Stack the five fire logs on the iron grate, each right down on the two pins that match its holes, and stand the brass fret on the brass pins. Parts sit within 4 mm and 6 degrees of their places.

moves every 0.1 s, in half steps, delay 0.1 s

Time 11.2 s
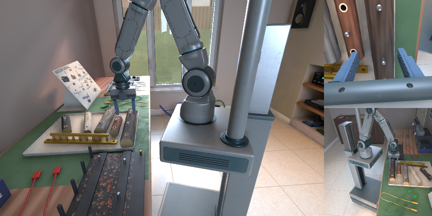C524 R454591436500600500600500507066e499457428

hold
R500500500
hold
hold
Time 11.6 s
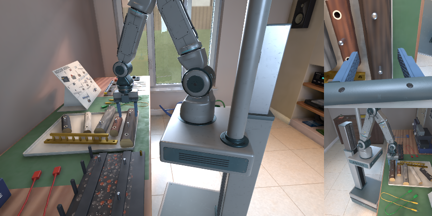C524 R456594438500600500600500508066e497458430

hold
R501510488
R502524478
R502540476
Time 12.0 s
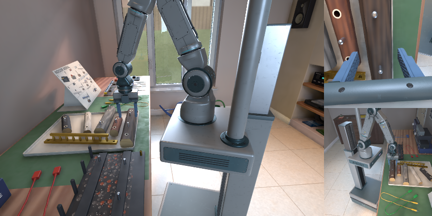C524 R456595436500600500600500507066e496458430

R501550486
R501550494
R500546498
R500538498
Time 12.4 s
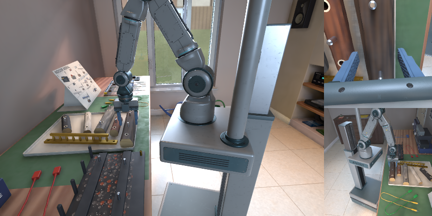C524 R456605434500600500600500507066e488463430

R502530500
R500518500
hold
R500500500
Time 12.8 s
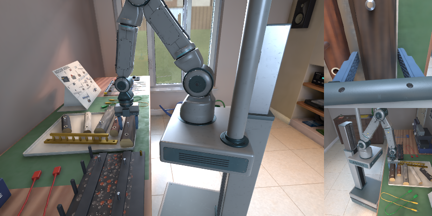C524 R456610434500600500600500507066e481467430

R500498500500500502460
R500500500500500502460
R500500500500500500460
R500500500500500500490
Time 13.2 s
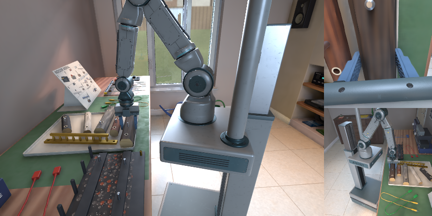C524 R456610434499600500600501507055e481467430

R500500500500500500490
R500500500500500500490
hold
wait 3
R500482500
